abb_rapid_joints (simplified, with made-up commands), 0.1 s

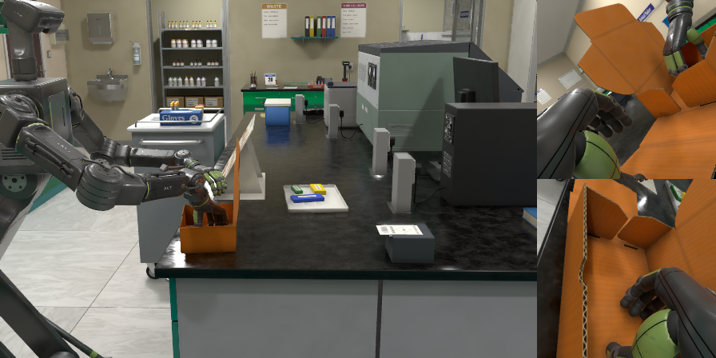R joints 59 32 -79 85 72 -45 -11, 508 -53 17, -1 0 -100, 49 87 0, 42, tips 15 17 124, 21 76 125, 4 72 124, -13 76 122, -28 78 110. L joints 18 43 -22 81 119 -47 -81, 520 224 61, 35 -50 -79, -44 66 -61, 58, tips 11 -7 124, 21 -80 125, 4 -80 125, -12 -80 122, -27 -83 110. Torso joints 442. Base. Camera 568 -1660 600, 8 97 -25, 100 -8 -1
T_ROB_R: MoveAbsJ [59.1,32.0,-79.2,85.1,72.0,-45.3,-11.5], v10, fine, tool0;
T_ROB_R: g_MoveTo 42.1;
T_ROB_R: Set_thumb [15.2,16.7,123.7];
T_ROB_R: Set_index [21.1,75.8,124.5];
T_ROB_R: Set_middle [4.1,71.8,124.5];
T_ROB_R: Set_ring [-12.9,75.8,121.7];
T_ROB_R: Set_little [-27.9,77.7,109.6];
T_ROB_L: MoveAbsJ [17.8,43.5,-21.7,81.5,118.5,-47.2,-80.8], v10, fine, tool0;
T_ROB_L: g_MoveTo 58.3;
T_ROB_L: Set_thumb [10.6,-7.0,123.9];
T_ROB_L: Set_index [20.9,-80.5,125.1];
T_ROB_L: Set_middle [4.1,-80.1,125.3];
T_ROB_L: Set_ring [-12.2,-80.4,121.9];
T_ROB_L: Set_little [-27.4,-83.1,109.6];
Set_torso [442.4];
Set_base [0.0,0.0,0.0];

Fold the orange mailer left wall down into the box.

T_ROB_R: MoveAbsJ [57.9,31.8,-79.7,83.9,71.9,-44.2,-12.7], v100, fine, tool0;
T_ROB_R: g_MoveTo 27.2;
T_ROB_R: Set_thumb [15.3,26.7,122.7];
T_ROB_R: Set_index [21.1,74.1,124.7];
T_ROB_R: Set_middle [4.1,73.0,125.2];
T_ROB_R: Set_little [-28.0,77.8,109.6];
T_ROB_L: MoveAbsJ [19.2,45.1,-24.3,85.5,118.2,-44.0,-76.4], v200, fine, tool0;
T_ROB_L: g_MoveTo 43.9;
T_ROB_L: Set_thumb [19.6,-17.1,123.9];
T_ROB_L: Set_index [20.9,-80.6,125.1];
T_ROB_L: Set_middle [4.2,-80.8,125.2];
T_ROB_L: Set_ring [-12.2,-80.6,121.9];
Set_torso [441.5];
